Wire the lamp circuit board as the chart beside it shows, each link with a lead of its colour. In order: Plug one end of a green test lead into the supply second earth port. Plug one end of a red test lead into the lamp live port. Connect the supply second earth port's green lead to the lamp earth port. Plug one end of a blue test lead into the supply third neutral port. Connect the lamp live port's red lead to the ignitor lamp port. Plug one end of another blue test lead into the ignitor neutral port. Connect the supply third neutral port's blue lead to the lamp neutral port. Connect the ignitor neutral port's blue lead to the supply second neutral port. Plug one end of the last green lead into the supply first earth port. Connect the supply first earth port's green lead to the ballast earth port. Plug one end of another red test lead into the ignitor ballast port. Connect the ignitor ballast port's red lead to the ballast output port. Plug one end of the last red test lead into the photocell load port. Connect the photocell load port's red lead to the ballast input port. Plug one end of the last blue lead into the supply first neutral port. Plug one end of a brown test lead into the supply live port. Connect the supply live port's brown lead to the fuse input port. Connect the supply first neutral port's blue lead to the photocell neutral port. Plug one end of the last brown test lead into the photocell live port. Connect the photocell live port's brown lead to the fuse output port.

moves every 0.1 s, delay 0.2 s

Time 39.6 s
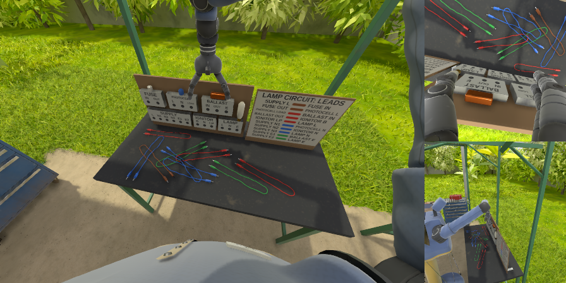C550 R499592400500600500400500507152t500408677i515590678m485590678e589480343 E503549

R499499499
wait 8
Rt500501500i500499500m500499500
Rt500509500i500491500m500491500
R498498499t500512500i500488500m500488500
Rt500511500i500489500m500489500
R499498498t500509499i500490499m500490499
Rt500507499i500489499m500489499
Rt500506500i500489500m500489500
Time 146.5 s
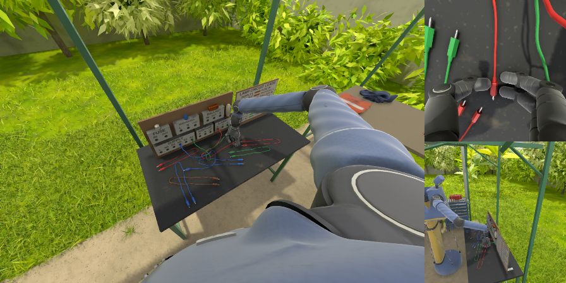C550 R546727438500600500448500586014t500481658i515517660m485518660e614585375 E477549

Rt500503500i500495500m500496500
Rt500504500i500495500m500496500
Rt500504500i500495500m500496500
Rt500501500i500495500m500496500
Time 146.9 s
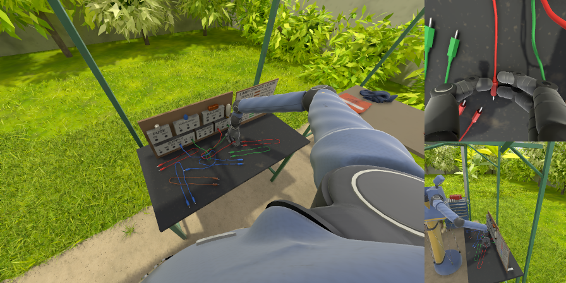C550 R546727438500600500448500586006t500484659i515512660m485513660e614585375 E477549

Ri500499500m500499500
Rt500503498i500497498m500497499
R500498498t500504498
hold
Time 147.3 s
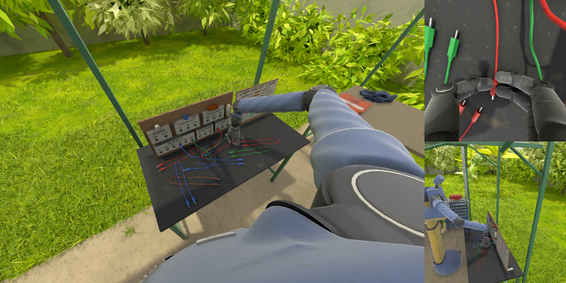C550 R546727438500600500448500586003t500485659i515509660m485512660e614585375 E477549

R500497499t500504498
Ri500497498m500497498
Rt500505497
hold
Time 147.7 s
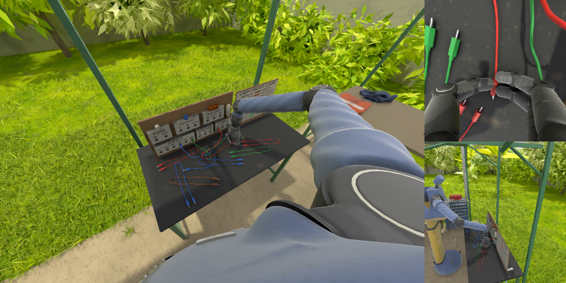C550 R546727438500600500448500586003t500485659i515509660m485512660e614584375 E477549

R499497499t500506497i500496498m500496498
R499491499e498496502
R499483499t500507497i500495498m500495498e500492502
R499473498500498500500e504488501
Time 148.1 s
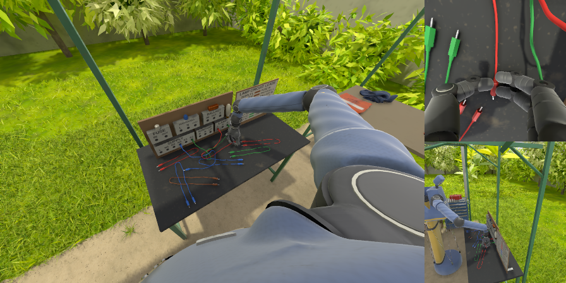C550 R546726438500600500448500586002t500486659i515509660m485512660e614583375 E477549

R499464498500496500500t500507496i500494497m500494497e507484500
R500455499500491499500t500508495i500493496m500493496e509479499
R498448499501486499500e508476500
R493452496500480499500e503478502
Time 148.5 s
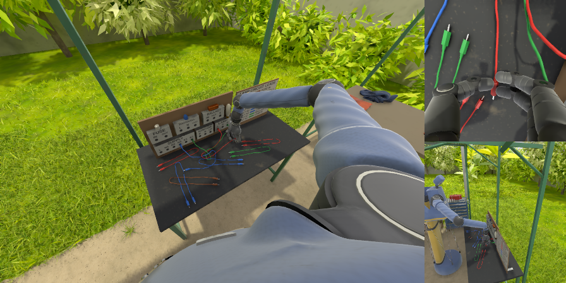C550 R546712437500600501443500582002t500486659i515509661m485512660e618576374 E477549

R487460493500475499500t500509495i500492496m500492496e498480504
R479473491500469499500t500510494i500491495m500491496
R472483488500464499500
R469493486501461499500
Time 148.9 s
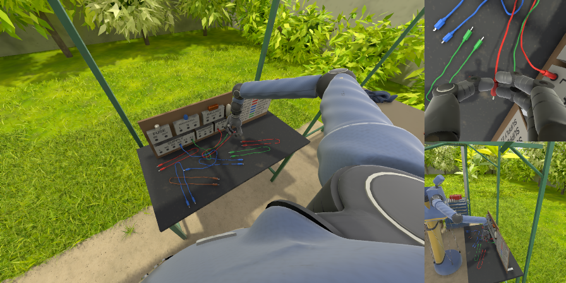C550 R540696436501600502418499557002t500486659i515509661m485512660e619567375 E477549

R468497485501461499500t500512493i500490495m500490495e481496510
R468498486501462500500e481494510
R467498486501462500500
R469500487501463500500t500513492i500489493m500489494
